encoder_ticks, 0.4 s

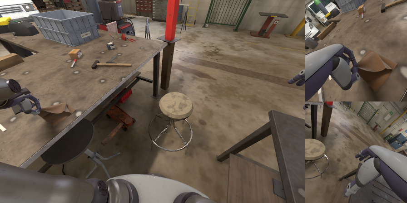R joints -14 -14 96 -40 71 34, 353 -402 279, 0 0 -100, 93 -37 0, 106, tips 16 -12 136, 28 115 137, 5 116 138, -18 116 134. L joints 43 -5 111 -21 26 15, 294 613 68, 4 -10 -99, -68 -73 4, 0, tips 17 -42 113, 23 -54 114, 5 -32 82, -11 -29 72. Camera 48 11 503, 67 10 -74, 15 -99 0
1889,1887,3143,1595,2854,2429,106,16,-12,136,28,115,137,5,116,138,-18,116,134,2537,1993,3311,1814,2346,2223,0,17,-42,113,23,-54,114,5,-32,82,-11,-29,72

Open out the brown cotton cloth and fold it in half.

1889,1887,3143,1595,2854,2429,106,16,-12,136,28,115,137,5,116,138,-18,116,134,2534,2001,3299,1788,2354,2260,0,18,-46,111,23,-51,112,5,-32,83,-11,-28,72
